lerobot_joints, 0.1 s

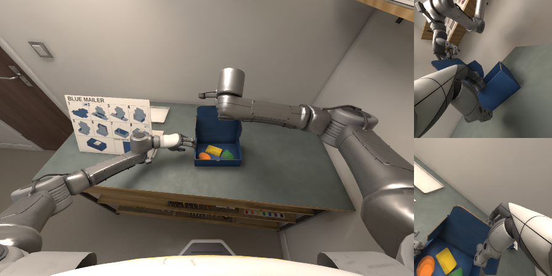R joints 63 38 -64 115 36 -92 82, 646 -53 254, 1 0 -100, 100 -1 1, 28, tips 15 20 122, 16 82 123, 7 47 79, -11 44 71. L joints 30 43 -58 76 -29 40 56, 593 99 60, 27 -57 -77, 0 80 -59, 54, tips 13 -17 134, 25 -89 135, 7 -86 135, -11 -43 71. Torso joints 869. Base. Head 0 50. Camera 131 2 702, 64 0 -77, 0 -100 0
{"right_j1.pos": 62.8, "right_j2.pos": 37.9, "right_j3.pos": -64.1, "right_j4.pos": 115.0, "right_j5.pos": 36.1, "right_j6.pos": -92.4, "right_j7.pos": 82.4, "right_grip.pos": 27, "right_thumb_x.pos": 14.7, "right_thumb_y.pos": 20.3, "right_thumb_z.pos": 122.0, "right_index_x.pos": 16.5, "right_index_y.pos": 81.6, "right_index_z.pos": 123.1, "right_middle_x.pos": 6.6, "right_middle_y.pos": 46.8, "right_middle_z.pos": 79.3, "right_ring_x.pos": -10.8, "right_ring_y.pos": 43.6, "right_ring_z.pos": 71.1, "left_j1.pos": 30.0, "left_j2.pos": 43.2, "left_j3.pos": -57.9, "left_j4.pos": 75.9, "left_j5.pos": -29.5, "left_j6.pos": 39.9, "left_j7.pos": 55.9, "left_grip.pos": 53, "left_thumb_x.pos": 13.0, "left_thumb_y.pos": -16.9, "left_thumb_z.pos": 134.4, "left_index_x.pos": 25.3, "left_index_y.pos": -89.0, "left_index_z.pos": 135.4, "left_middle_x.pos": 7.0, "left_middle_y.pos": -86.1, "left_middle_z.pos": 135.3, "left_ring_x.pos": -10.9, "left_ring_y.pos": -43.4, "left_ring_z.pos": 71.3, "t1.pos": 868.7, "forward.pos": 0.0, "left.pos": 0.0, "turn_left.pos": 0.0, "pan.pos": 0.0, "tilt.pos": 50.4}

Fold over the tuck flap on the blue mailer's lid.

{"right_j1.pos": 61.2, "right_j2.pos": 38.6, "right_j3.pos": -65.4, "right_j4.pos": 120.2, "right_j5.pos": 34.9, "right_j6.pos": -94.9, "right_j7.pos": 85.7, "right_grip.pos": 27, "right_thumb_x.pos": 14.8, "right_thumb_y.pos": 20.4, "right_thumb_z.pos": 122.3, "right_index_x.pos": 16.2, "right_index_y.pos": 81.7, "right_index_z.pos": 123.1, "right_middle_x.pos": 6.6, "right_middle_y.pos": 46.9, "right_middle_z.pos": 80.2, "right_ring_x.pos": -10.8, "right_ring_y.pos": 43.6, "right_ring_z.pos": 71.2, "left_j1.pos": 30.6, "left_j2.pos": 43.1, "left_j3.pos": -58.9, "left_j4.pos": 75.5, "left_j5.pos": -30.3, "left_j6.pos": 39.0, "left_j7.pos": 56.5, "left_grip.pos": 38, "left_thumb_x.pos": 13.4, "left_thumb_y.pos": -16.9, "left_thumb_z.pos": 134.5, "left_index_x.pos": 26.3, "left_index_y.pos": -79.0, "left_index_z.pos": 134.4, "left_middle_x.pos": 7.4, "left_middle_y.pos": -83.6, "left_middle_z.pos": 135.4, "left_ring_x.pos": -10.9, "left_ring_y.pos": -43.4, "left_ring_z.pos": 71.4, "t1.pos": 867.4, "forward.pos": 0.0, "left.pos": -0.1, "turn_left.pos": 0.0, "pan.pos": 0.0, "tilt.pos": 50.4}
